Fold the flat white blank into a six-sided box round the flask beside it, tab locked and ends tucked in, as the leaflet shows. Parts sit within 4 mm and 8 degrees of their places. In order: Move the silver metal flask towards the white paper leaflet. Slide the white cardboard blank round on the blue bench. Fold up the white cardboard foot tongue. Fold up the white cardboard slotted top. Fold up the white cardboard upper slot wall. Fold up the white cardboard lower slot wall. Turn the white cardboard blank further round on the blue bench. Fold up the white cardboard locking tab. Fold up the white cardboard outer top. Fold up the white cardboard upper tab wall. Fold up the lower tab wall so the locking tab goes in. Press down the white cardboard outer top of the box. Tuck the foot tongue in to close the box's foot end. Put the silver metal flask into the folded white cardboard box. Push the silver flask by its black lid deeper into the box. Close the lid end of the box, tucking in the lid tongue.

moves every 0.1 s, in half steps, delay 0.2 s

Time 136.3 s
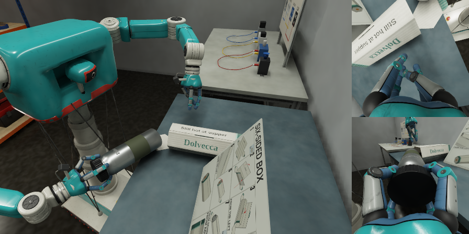C538 R433641364572501569548571448066t500461622i541500622m500541622r463500622e326628346 L513623430493594466400495508000t500479612i518500631m500476630r482500631e502569521

R470482407498496500500i464497487m501463487r534497487 L445500435522514491500
R470480405498496500500i464497487m501463487r534497487 L445500433522514491500
R470480411500496498500i464497487m501463487r534497487e521484479 L445500433524516491500
R481486447500496498500i464497487m501463487r534497487e518496491 L445500435524516491500
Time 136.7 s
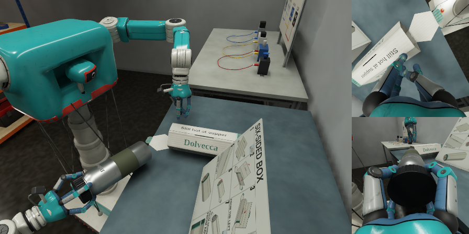C538 R426637343570504571549570448066t500461622i541500622m500541622r463500622e326621339 L502624416496599483402499518000t500479612i518500631m500476630r482500631e501567499

Ri464497487m501463487r534497487e508502500 L447500438520514491500
Ri464497487m501463487r534497487 L466498464512508495500
Ri464497487m501463487r534497487
R498496502i464497487m501463487r534497487 L500498502
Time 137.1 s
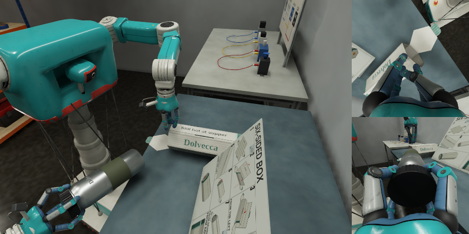C538 R423635333568505573550570449066t500461622i541500622m500541622r463500622e329619336 L491625402501600499404501529000t500479612i518500631m500476630r482500631e493565476

Ri464497487m501463487r534497487
R498496500i464497487m501463487r534497487
Ri464497487m501463487r534497487
Ri464497487m501463487r534497487 B499500500
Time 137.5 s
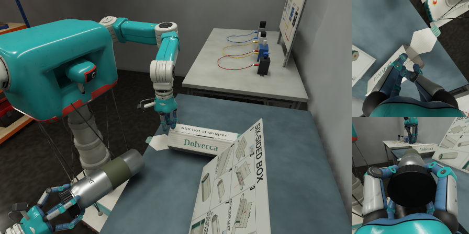C538 R422635333568505573550570449066t500461622i541500622m500541622r463500622e329619336 L490625402501600500404501529000t500479612i518500631m500476630r482500631e491565473

Ri464497487m501463487r534497487 B498500500
Ri464497487m501463487r534497487 B496500500
Ri464497487m501463487r534497487 B494500500
Ri464497487m501463487r534497487 B493500500
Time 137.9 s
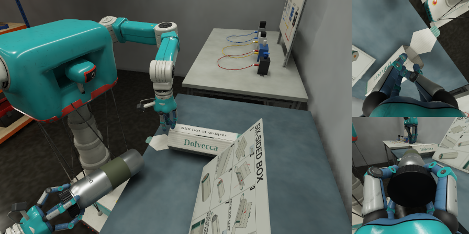C538 R422635333568505573550570449066t500461622i541500622m500541622r463500622e329619337 L490625402501600500404501529000t500479612i518500631m500476630r482500631e491565474

Ri464497487m501463487r534497487 B493500500
Ri464497487m501463487r534497487 B492500500
Ri464497487m501463487r534497487 B490500500
Ri464497487m501463487r534497487 B489500500
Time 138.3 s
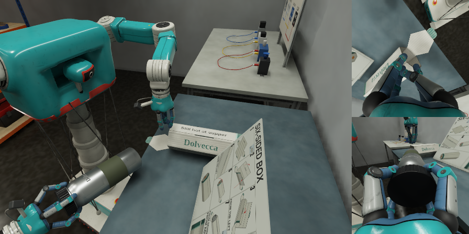C538 R419635335568505573550570449066t500461622i541500622m500541622r463500622e326619338 L487625404501600500404501529000t500479612i518500631m500476630r482500631e488565475

Ri464497487m501463487r534497487 B490500500
Ri464497487m501463487r534497487 B490500500
Ri464497487m501463487r534497487 B490500500
Ri464497487m501463487r534497487 B491500500
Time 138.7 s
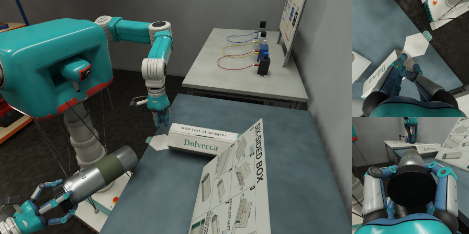C538 R416635338568505573550570449066t500461622i541500622m500541622r463500622e322619340 L483624406501600500404501529000t500479612i518500631m500476630r482500631e485565477

Ri464497487m501463487r534497487 B492500500
Ri464497487m501463487r534497487 B493500500
Ri464497487m501463487r534497487 B494500500
Ri464497487m501463487r534497487 B495500500
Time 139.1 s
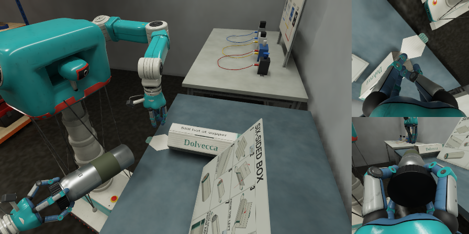C538 R412635339568505573550570449066t500461622i541500622m500541622r463500622e319619342 L480625408501600500404501529000t500479612i518500631m500476630r482500631e481565479

Ri464497487m501463487r534497487 B497500500
Ri464497487m501463487r534497487
Ri464497487m501463487r534497487
Ri464497487m501463487r534497487
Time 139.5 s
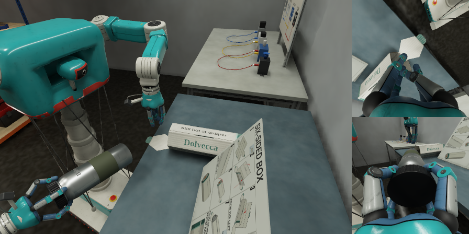C538 R411635340568505573550570449066t500461622i541500622m500541622r463500622e317619343 L479624409501600500404501529000t500479612i518500631m500476630r482500631e479565481

Ri464497487m501463487r534497487
Ri464497487m501463487r534497487
Ri464497487r534497487
Ri464497487r534497487
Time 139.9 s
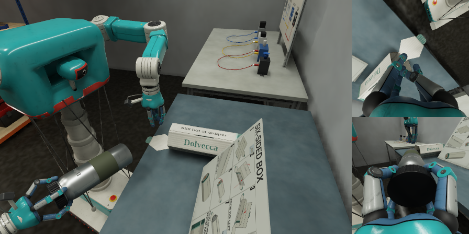C538 R411635340568505573550570449066t500461622i541500622m500541622r463500622e317619343 L479625409501600500404501529000t500479612i518500631m500476630r482500631e479565481

Ri464497487r534497487
Ri464497487r534497487
Ri464497487r534497487
Ri464497487r534497487 L498500502
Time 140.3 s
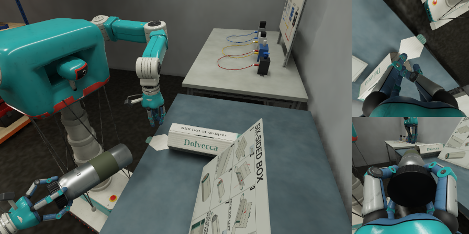C538 R411635340568505573550570449066t500461622i541500622m500541622r463500622e317619343 L479625409501600500404501529000t500479612i518500631m500476630r482500631e479565481

Ri464497487r534497487 L498524500500500498500
Ri464497487r534497487 L500556498498500496500
Ri464497487r534497487 L500576496498500496500
Ri464497487r534497487 L498580498
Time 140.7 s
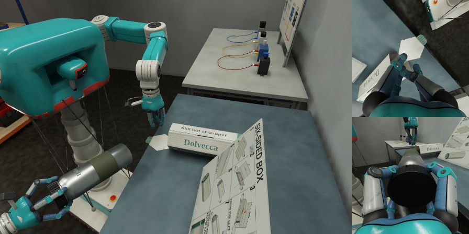C538 R411635340568505573550570449066t500461622i541500622m500541622r463500622e317619343 L479629409502600500404502529000t500479612i518500631m500476630r482500631e479566480

Ri464497487r534497487 L498578500498502498500
Ri464497487r534497487 L498574500
Ri464497487r534497487 L498558500
Ri464497487r534497487 L498536500500498500500
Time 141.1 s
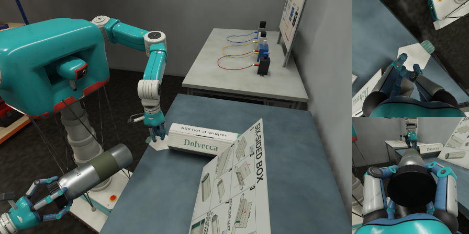C538 R411635340568505573550570449066t500461622i541500622m500541622r463500622e317619343 L479647408503600499405503530000t500479612i518500631m500476630r482500631e478575479

Ri464497487r534497487 L498516498500492498500
Ri464497487r534497487 L494504494500486498500
Ri464497487r534497487 L491504488500476500500
Ri464497487r534497487 L487504485500468502500
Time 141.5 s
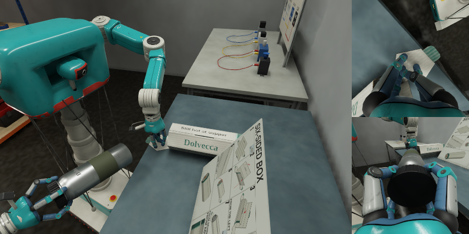C538 R411635341568505573550570448066t500461622i541500622m500541622r463500622e317618343 L479653408504600499404504526000t500479612i517500631m500476630r481500631e476580478

Ri464497487r534497487 L483504483498464502500
Ri464497487r534497487 L483504481498462500500
Ri464497487r534497487 L485504481498462500500
Ri464497487r534497487 L485504481498462500500r504500499
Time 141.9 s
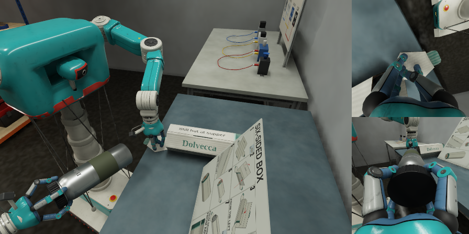C538 R411635340568505573550570449066t500461622i541500622m500541622r463500622e317619343 L477653405504600500400504503000t500479612i517500631m500476630r479500631e474581474

Ri464497487r534497487 L485504481498462500500
Ri464497487r534497487 L483504479498462500500r505500499
Ri464497487r534497487 L485504479498462500500r505500498
Ri464497487r534497487 L485504481498462500500
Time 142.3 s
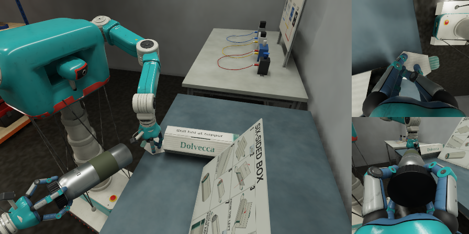C538 R411635341568505573550570449066t500461622i541500622m500541622r463500622e317619343 L475653401504600502403505475000t500479612i517500631m500476630r480500631e470581470

Ri464497487r534497487 L485504481498462500500r504500499
Ri464497487r534497487 L485504481500462500500
Ri464497487r534497487 L485502481500462502500i505500501
Ri464497487r534497487 L485502481500464502500
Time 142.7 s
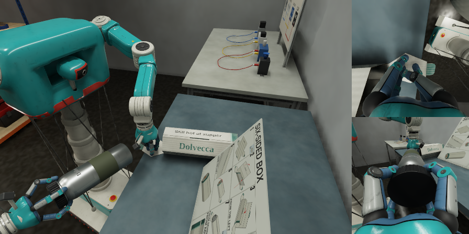C538 R411635340568505573550570449066t500461622i541500622m500541622r463500622e317619343 L472653396504600502414504449000t500479612i514500630m500476630r485500630e466582465

Ri464497487r534497487 L487502485500470500500i507500501r499500500
Ri464497487r534497487 L489502488500476500500r498500500
Ri464497487r534497487 L494502492500486500500i507500502r497500501
Ri464497487r534497487 Li507500502r496500501
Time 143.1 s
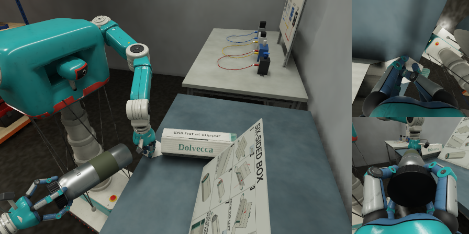C538 R411635340568505573550570449066t500461622i541500622m500541622r463500622e317619343 L470653393503600503429504430000t500479612i515500629m500476630r486500629e461583461

Ri464497487r534497487
Ri464497487r534497487
Ri464497487r534497487
Ri464497487r534497487
Ri464497487r534497487 Li508500502
Ri464497487r534497487 Lr496500501
Ri464497487r534497487 Li509500502
Ri464497487r534497487 L496486500i510500502r495500501
Ri464497487r534497487 L496466500
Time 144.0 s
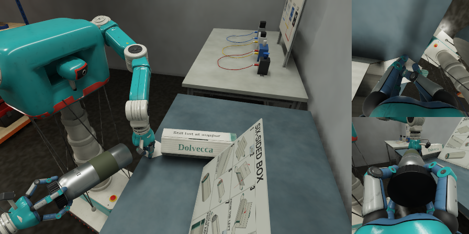C538 R411635340568505573550570449066t500461622i541500622m500541622r463500622e317619343 L470653392503600503432505427000t500479612i515500630m500476630r485500630e459583460

Ri464497487r534497487 L500432502i502500500r498500501
Ri464497487r534497487 L500404502i496500499r501500500
Ri464497487r534497487 L500392500498500500500i495500499
Ri464497487r534497487 L502394498494500500500
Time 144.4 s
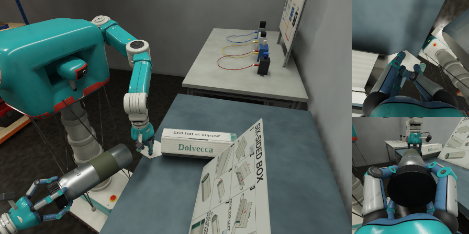C538 R411635340568505573550570449066t500461622i541500622m500541622r463500622e317619343 L470643392503600503432504427000t500479612i523500631m500476630r480500631e461579461

Ri464497487r534497487 L517406487480502503500i498500500
Ri464497487r534497487 L537424474462506506500
Ri464497487r534497487 L550444466450510508500i499500500
Ri464497487r534497487 L556462459444510509500
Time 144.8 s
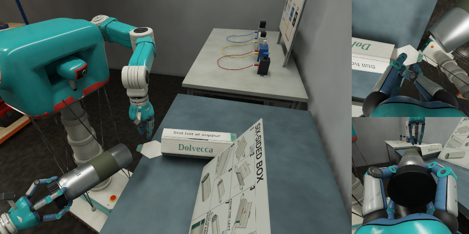C538 R411635340568505573550570449066t500461622i541500622m500541622r463500622e317619343 L473622389502600492431495428000t500479612i519500631m500476630r482500630e467567464

Ri464497487r534497487 L558476457442510507500
Ri464497487r534497487 L558484455440510507500
Ri464497487r534497487 L560492455438510505500
Ri464497487m499463487r534497487 L560500455440508503500
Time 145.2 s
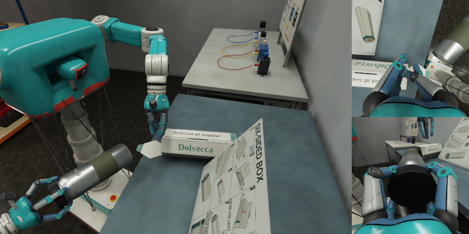C538 R411635340568505573550570449066t500461622i541500622m500541622r463500622e317619343 L485615379494588452427464442000t500479612i518500631m500476630r482500630e476569475

Ri464497487m499463487r534497487 L560506457442506503500
Ri464497487m499463487r534497487 L556506457444506503500
Ri464497487m499463487r534497487 L543506468458504502500
Ri464497487m499463487r534497487 L517504487480502499500
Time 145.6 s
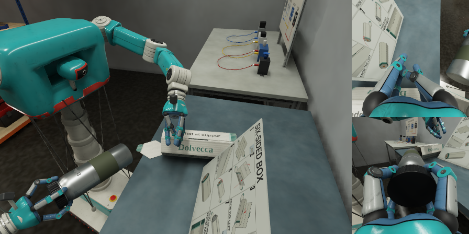C538 R411635340568505573550570449066t500461622i541500622m500541622r463500622e317619343 L498615369488559420425442468000t500479612i518500631m500476630r482500630e476582478

Ri464497487m499463487r534497487
Ri464497487m499463487r534497487 L498496502
Ri464497487m499463487r534497487 L498498500500500500500
Ri464497487m499463487r534497487
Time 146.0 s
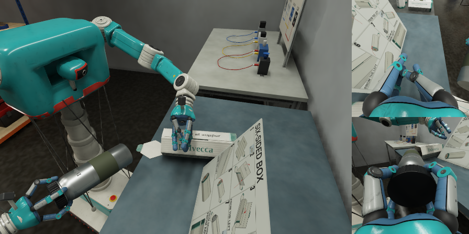C538 R411635340568505573550570449066t500461622i541500622m500541622r463500622e317619343 L503616366487548413425438477000t500479612i518500631m500476630r482500630e472587474

Ri464497487m499463487r534497487
Ri464497487m499463487r534497487
Ri464497487m499463487r534497487 L498496502
Ri464497487m499463487r534497487
Ri464497487m499463487r534497487 L498496504
Ri464497487m499463487r534497487 L496496502
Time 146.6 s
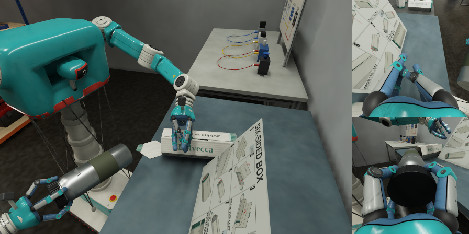C538 R411635340568505573550570449066t500461622i541500622m500541622r463500622e317619343 L502616366487548413425438477000t500479612i518500631m500476630r482500630e472587474

Ri464497487m499463487r534497487
Ri464497487m499463487r534497487
Ri464497487m499463487r534497487 Lt500501500m500504500r499500500
Ri464497487m499463487r534497487 Lt500517512i514500502m500490502r485500502
Ri464497487m499463487r534497487 Lt500548520i546500497m500459497r454500498
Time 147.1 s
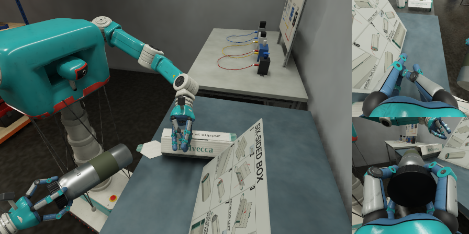C538 R411635340568505573550570449066t500461622i541500622m500541622r463500622e317619343 L502616366487548413425438477000t500479612i518500631m500476630r482500630e472588474

Ri464497487m499463487r534497487 Lt500577514i567500484m500436483r433500484
Ri464497487m499463487r534497487 Lt500591490i567500471m500435471r433500471
Ri464497487m499463487r534497487 Lt500578469i550500468m500452468r451500468
Ri464497487m499463487r534497487 Lt500547471m500474478r471500476
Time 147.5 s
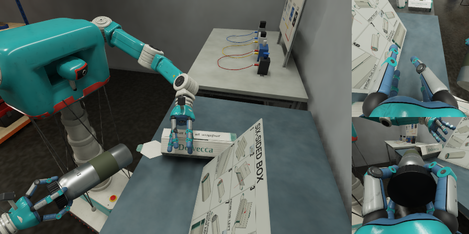C538 R411635340568505573550570449066t500461622i541500622m500541622r463500622e317619343 L502616366487548413425438477069t500524632i555500630m500442629r443500630e472587474

Ri464497487m499463487r534497487 Lt500523480
Ri464497487m499463487r534497487
Ri464497487m499463487r534497487 L500502502
Ri464497487m499463487r534497487 L500526504
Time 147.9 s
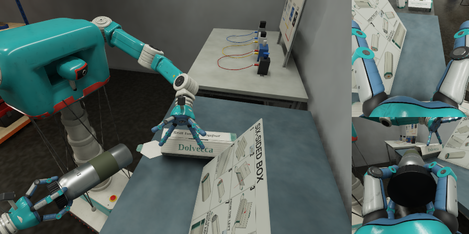C538 R411635340568505573550570449066t500461622i541500622m500541622r463500622e317619343 L502616366487548413425438477126t500600605i601500604m500397601r399500604e472587474

Ri464497487m499463487r534497487 L500554504
Ri464497487m499463487r534497487 L502564506
Ri464497487m499463487r534497487 L500556508
Ri464497487m499463487r534497487 L499536512
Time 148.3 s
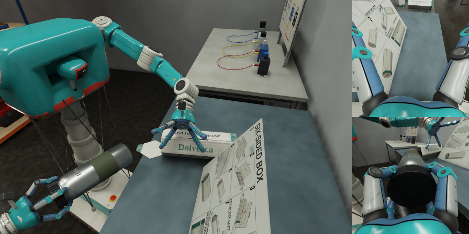C538 R411635340568505573550570449066t500461622i541500622m500541622r463500622e317619343 L503622366487548413425438477126t500604600i603500602m500396600r398500602e470590473

Ri464497487m499463487r534497487 L501518512
Ri464497487m499463487r534497487 L509504514500494500500
Ri464497487m499463487r534497487 L513498515502488500500
Ri464497487m499463487r534497487 L519498519504480500500
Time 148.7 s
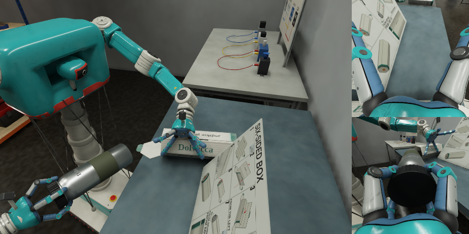C538 R411635340568505573550570449066t500461622i541500622m500541622r463500622e317619343 L503632368487548413425438477126t500604600i603500602m500396600r397500602e468594473

Ri464497487m499463487r534497487 L523500521506474500500
Ri464497487m499463487r534497487 L523500523508472500500
Ri464497487m499463487r534497487 L523500525508472500500
Ri464497487m499463487r534497487 L521500529508472502500
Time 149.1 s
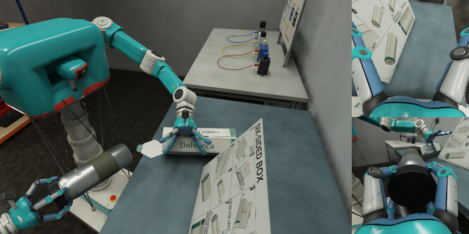C538 R411635340568505573550570449066t500461622i541500622m500541622r463500622e317619343 L508632372499550414429439465126t500604600i603500601m500396600r397500602e473596481

Ri464497487m498463487r534497487 L520502533508472502500e523482531
Ri464497487m498463487r534497487 L518502537510472502500e519488529
Ri464497487m498463487r534497487 L516502539508472504500e515494531
Ri464497487m498463487r534497487 L514500541508472504500
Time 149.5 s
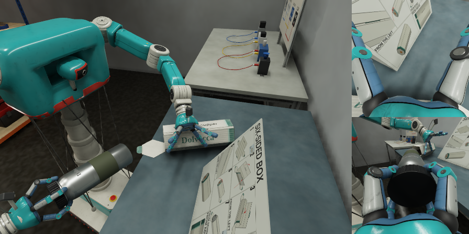C538 R411635340568505573550570449066t500461622i541500622m500541622r463500622e317619343 L513633378517555419438442447126t500605599i603500601m500396600r397500602e479592488

Ri464497487m498463487r534497487 L512502543508470504500
Ri464497487m498463487r534497487 L510500546508470504500
Ri464497487m498463487r534497487 L506500550508472504500
Ri464497487m498463487r534497487 L504500552506472504500
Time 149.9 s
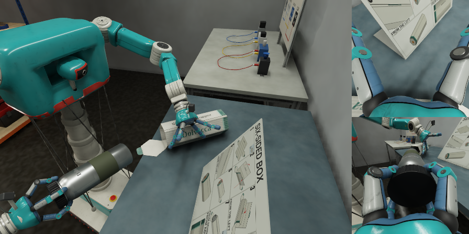C538 R411635340568505573550570449066t500461622i541500622m500541622r463500622e317619343 L517634387532561428452444432126t500605599i603500601m500396600r397500601e482592495

Ri464497487m498463487r534497487 L498502552506472506500
Ri464497487m498463487r534497487 L495500554506472506500
Ri464497487m498463487r534497487 L493502554508472506500
Ri464497487m498463487r534497487 L492500544508478506500
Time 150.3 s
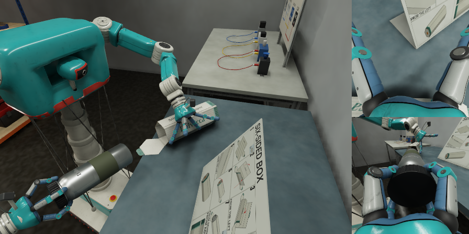C538 R411635340568505573550570449066t500461622i541500622m500541622r463500622e317619343 L518635398544566439470447421126t500605599i603500601m500396600r397500601e484594501

Ri464497487m498463487r534497487 L491500530506484504500
Ri464497487m498463487r534497487 L495500516504492502500
Ri464497487m498463487r534497487
Ri464497487m498463487r534497487 L498498500500500500500
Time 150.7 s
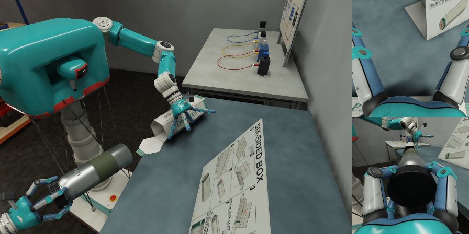C538 R411635340568505573550570449066t500461622i541500622m500541622r463500622e317619343 L517636408551570451486450414126t500605599i603500601m500396600r397500601e484595506

Ri464497487m498463487r534497487
Ri464497487m498463487r534497487
Ri464497487m498463487r534497487
Ri464497487m498463487r534497487 L500494500
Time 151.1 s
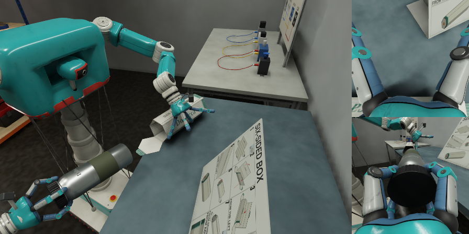C538 R411635340568505573550570449066t500461622i541500622m500541622r463500622e317619343 L516636408551571452487451414126t500605599i603500601m500396600r397500601e484595506

Ri464497487m498463487r534497487 L506488494
Ri464497487m498463487r534497487 L512474489
Ri464497487m498463487r534497487 L508436494
Ri464497487m498463487r534497487 L504400506502504500500
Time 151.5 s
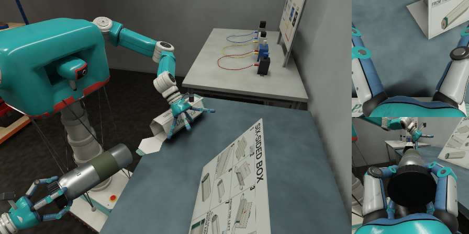C538 R411635340568505573550570449066t500461622i541500622m500541622r463500622e317619343 L517636408551571452487451414126t500605599i604500601m500396600r396500601e484594505

Ri464497487m498463487r534497487 L508400536508518498500
Ri464497487m498463487r534497487 L515420569516534495500
Ri464497487m498463487r534497487 L523450597522548495500
Ri464497487m498463487r534497487 L527472613526556493500
